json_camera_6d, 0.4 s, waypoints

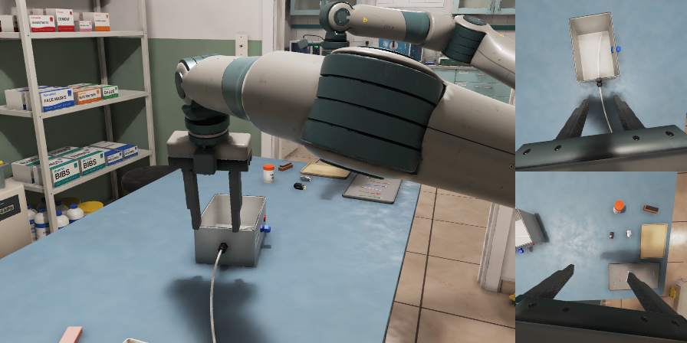R 190 -128 1169, 0 95 31, 55 -26 79, 128. L -73 89 796, 2 87 50, 99 5 -13, 60. Camera 453, 1 -95 -31
{"right": {"position": [0.190, -0.128, 1.169], "rotation": [-0.832, -0.173, 0.527, 0.555, -0.255, 0.792], "gripper": 0.128}, "left": {"position": [-0.073, 0.089, 0.796], "rotation": [0.137, -0.495, 0.858, 0.990, 0.048, -0.130], "gripper": 0.060}}

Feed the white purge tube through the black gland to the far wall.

{"right": {"position": [0.190, -0.128, 1.169], "rotation": [-0.832, -0.174, 0.527, 0.555, -0.254, 0.792], "gripper": 0.128}, "left": {"position": [-0.074, 0.056, 0.782], "rotation": [0.143, -0.494, 0.858, 0.989, 0.047, -0.137], "gripper": 0.060}}
